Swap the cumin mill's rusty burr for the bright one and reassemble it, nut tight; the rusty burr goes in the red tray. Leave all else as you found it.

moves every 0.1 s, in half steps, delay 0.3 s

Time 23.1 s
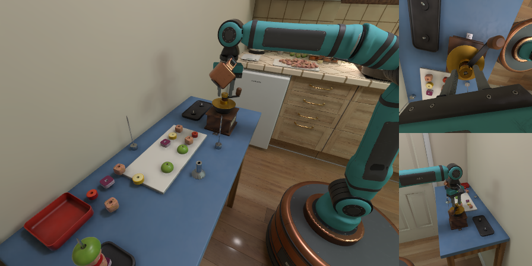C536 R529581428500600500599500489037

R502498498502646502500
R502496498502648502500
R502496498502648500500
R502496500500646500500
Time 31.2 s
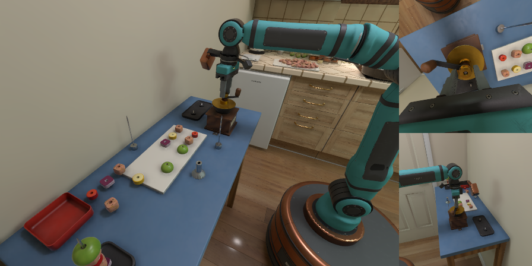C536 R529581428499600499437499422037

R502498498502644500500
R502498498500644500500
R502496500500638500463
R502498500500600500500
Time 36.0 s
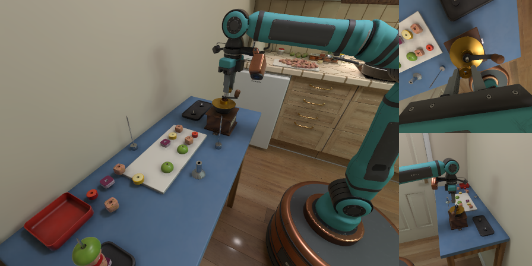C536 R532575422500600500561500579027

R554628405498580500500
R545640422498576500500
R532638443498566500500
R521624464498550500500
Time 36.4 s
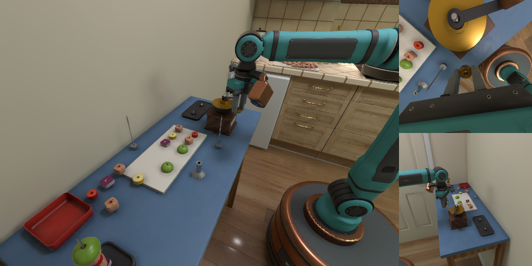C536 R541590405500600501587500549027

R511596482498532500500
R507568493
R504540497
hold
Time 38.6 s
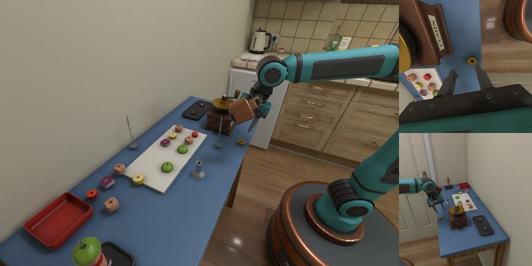C536 R545600397475597504587524458048

R514436567460588559500
R518446576457584561500
R521460586453580562500
R525470595449576564503
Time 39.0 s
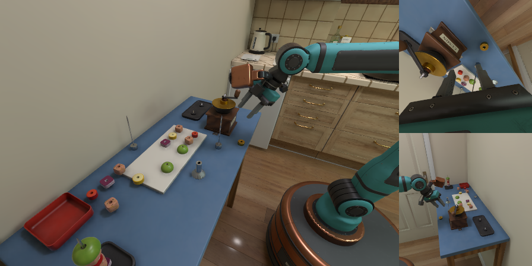C536 R546586405451587510543534417048

R528478605445570565500
R533480610443564563500
R532482604452552554500
R530486589462538542500
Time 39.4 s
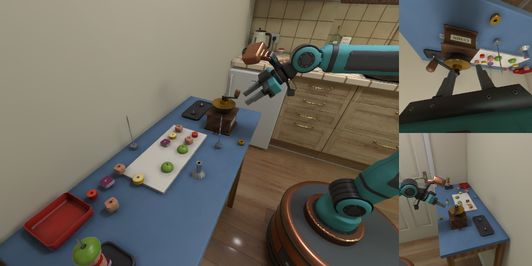C536 R549578418430569517491515402051

R519492560480522525500
hold
R506498511499504504500
hold
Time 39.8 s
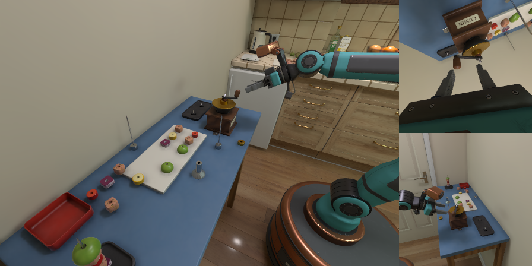C536 R553575434417551523462478410051

hold
hold
R488510504
R473522508
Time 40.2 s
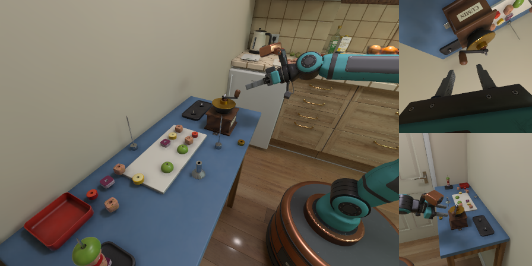C536 R554575438415547525459473413051

R460534514
R454538515
R457534513
R463530510
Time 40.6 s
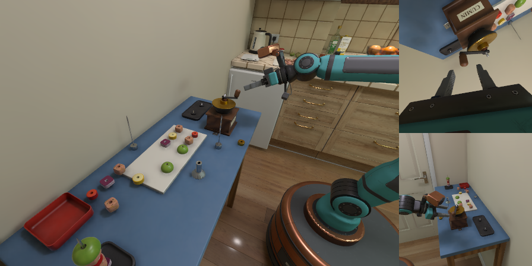C536 R552577439415547525459473413051

R475520508
R486512504
R494504503
hold
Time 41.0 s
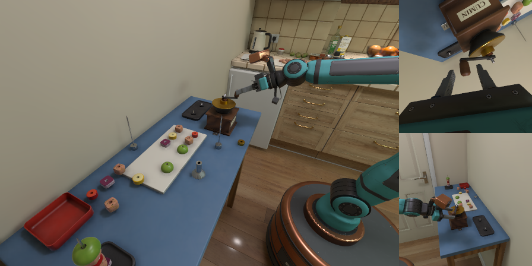C536 R545583441415547525459473413051

hold
R502498498500500500460
R502498498500500500460
R502498498500500500464
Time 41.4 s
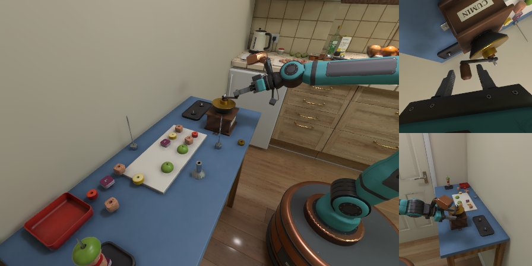C536 R543584442415547525459473413051

hold
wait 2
R502488500507500491500
R502480500513500482500
R502472498520500475500
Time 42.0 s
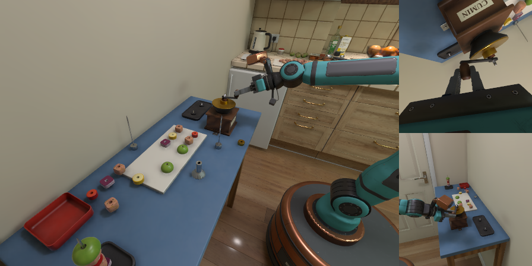C536 R543584442415547525459473413022

R500468498522500474500
R500468498522500474500
R498464498522500474500
R500452500515500481500
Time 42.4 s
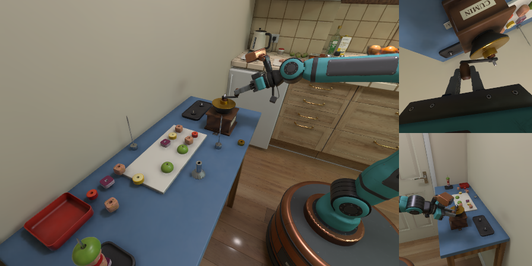C536 R543582442419552528457481412022

R502434500
R506420497
R511418490
R517438481
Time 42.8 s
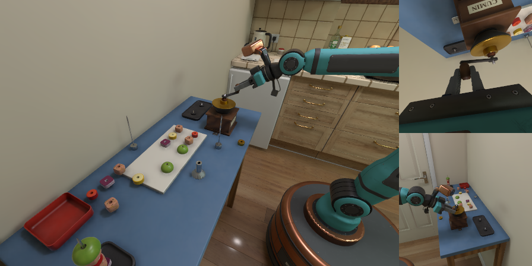C536 R543577441427559535456498410022

R528468471
R542510457500496500500
R554542445500492500500
R552570443500484500500
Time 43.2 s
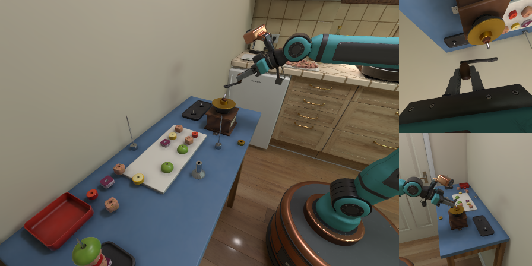C536 R544565440428560536455500410022

R545588449500476500500
R530610461500466500500
R522626470500460500500
R513642478500462500500
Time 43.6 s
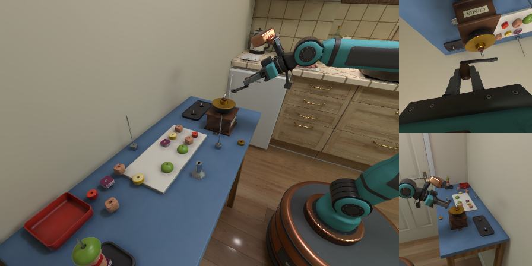C536 R550568434427560534458500409022

R510650484500470500500
R507640491500480500500
R505620495
R504590497
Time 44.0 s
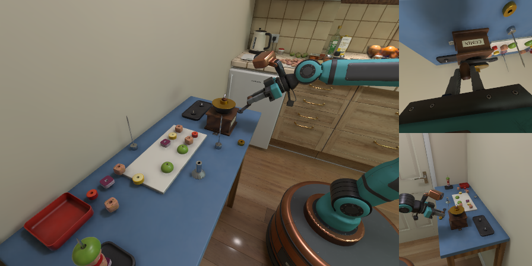C536 R555589427422560518478501403022

R504562497
R504536497
R502516500
hold
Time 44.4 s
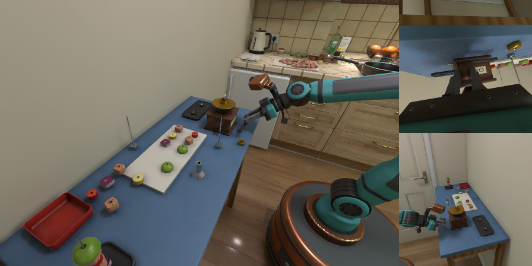C536 R556609426421560511486500401022

hold
hold
hold
hold
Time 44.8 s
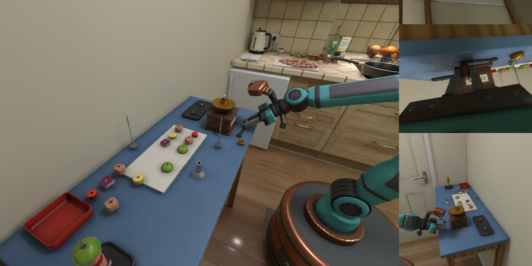C536 R556615426421560511486500401022

hold
R500500500
hold
hold
R500500500500500500518
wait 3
R504488499
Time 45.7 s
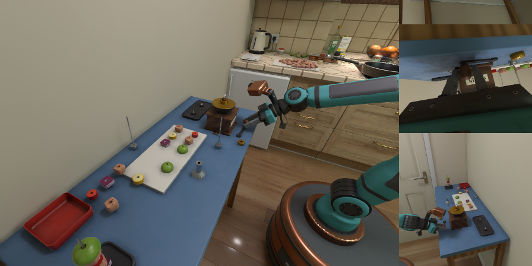C536 R555615426421560511486500401040

R502464500500504500500
R500432502500510498508
R496398503500518498500
R490376503499526496507
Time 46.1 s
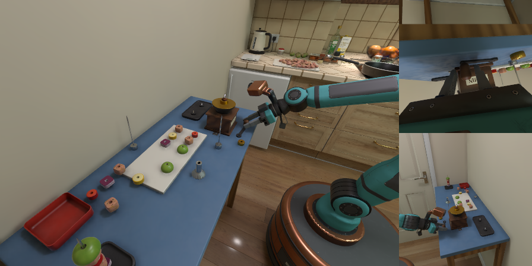C536 R556615426421560511486500401040

R480366501499532496500
R465368499499534496504
R447388496499532496500
R428416493498530498500
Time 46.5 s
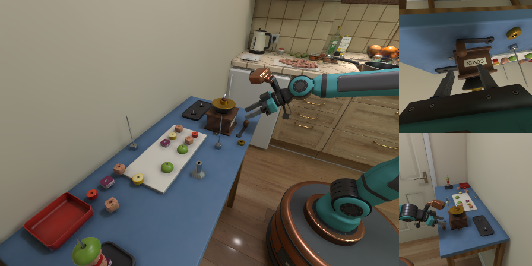C536 R554599426423561519477500403054

R422444490498524498500
R421464488500518500500
R434484494500510500500
R450502504
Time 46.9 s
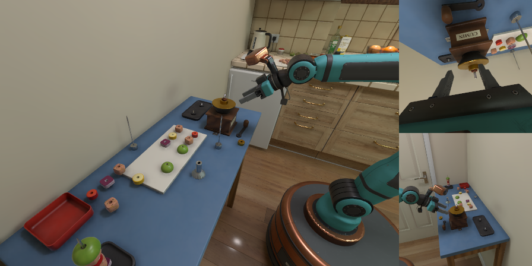C536 R547583426429563530462500408058

R459520512
R462530518
R464534518
R468532517
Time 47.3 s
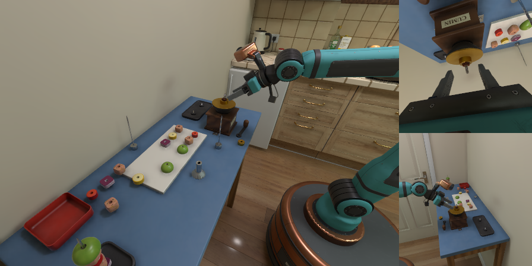C536 R535580425432564535454500411058

R477524512
R487514508500500500460
R496506503500500500460
R500502502500500500460
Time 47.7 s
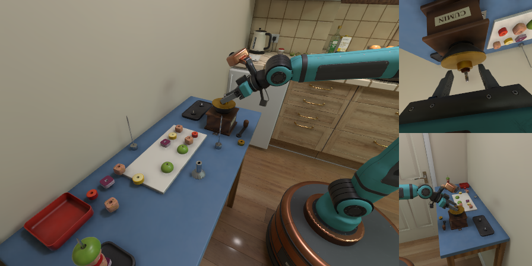C536 R529585428432564535454500411058

R502500500500500500490
R500500500500500500490
R500500500500500500490
hold
hold
R502500500
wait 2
